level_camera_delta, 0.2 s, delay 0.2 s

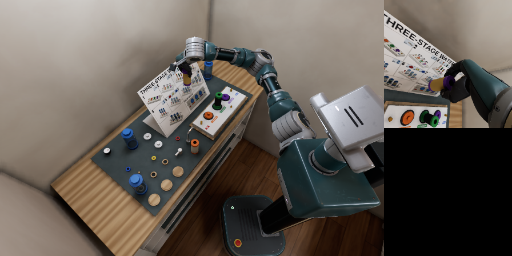R -28 641 766, 18 97 15, -60 -1 80, 32, tips 15 22 124, 24 70 125, 6 68 125, -10 43 56, -22 41 51. Base. Camera 954, 0 82 57, 100 0 0

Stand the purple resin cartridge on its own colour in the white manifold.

R595532535500511499485t503525493i499487497m500490497r500499500l500500500 B500500500
